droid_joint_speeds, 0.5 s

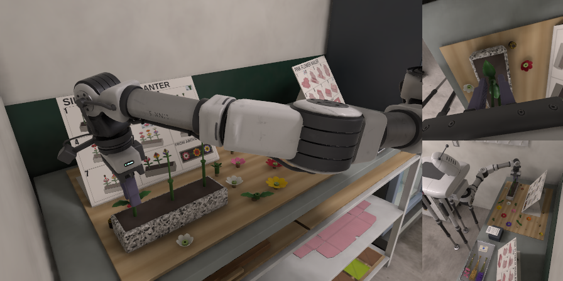R joints -91 100 89 62 76 98 117, 567 536 111, 1 -10 -99, 100 1 1, 23. Torso joints 615. Base. Camera 73 671 443, 75 -52 -40, -58 -81 -4

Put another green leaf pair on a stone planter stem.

[-0.01, 0.20, -0.12, -0.05, -0.11, 0.21, 0.03, 0.79, 0.000, 0.000, 0.000, 0.000]
